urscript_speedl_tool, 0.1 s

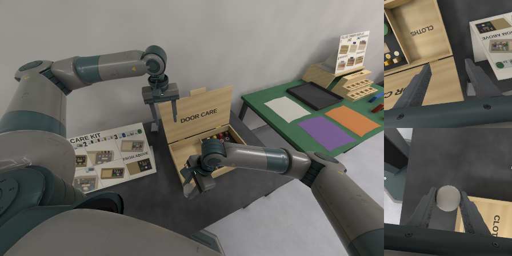R -15 610 191, -31 94 -14, -40 0 92, 45. L -117 435 435, -1 100 -1, -97 -1 -25, 69. Base. Head 22 48. Camera 752, 0 75 67, 100 0 0

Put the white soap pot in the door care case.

speedl(in_tool([-0.093, 0.046, -0.032, 0.00, 0.00, 0.00]), a=5) # right
rq_move(174) # right
speedl(in_tool([-0.082, 0.179, -0.043, 0.00, 0.00, 0.09]), a=5) # left
rq_move(118) # left
set_base([0.000, 0.000, 0.00])
set_head([0.00, 0.00])
